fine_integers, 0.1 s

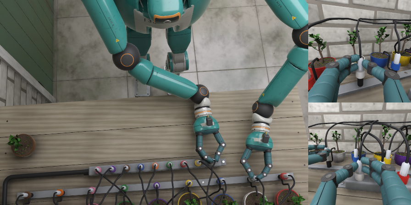R 602 134 66, 100 9 0, 9 -99 7, 5, tips 0 -11 144, 12 10 146, -12 11 146. L 671 268 79, 96 -26 -1, -26 -96 -6, 5, tips 0 13 144, 12 -8 146, -12 -9 146. Base. Camera 706 -79 1221, -27 2 -96, 8 100 0
60203,13384,6563,-22052,-1725,-22056,482,0,-1127,14394,1152,1020,14623,-1151,1111,14639,67099,26761,7852,21050,-3469,21061,460,0,1306,14367,1152,-798,14642,-1152,-930,14618,0,0,0

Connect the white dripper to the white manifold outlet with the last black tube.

60320,13312,4801,-22477,-1779,-21647,0,0,2027,12328,1151,-1540,13180,-1152,-1542,13190,67008,26765,5910,21434,-3521,20625,0,0,-1735,12409,1151,1913,13047,-1151,1769,13121,-6,-2,1
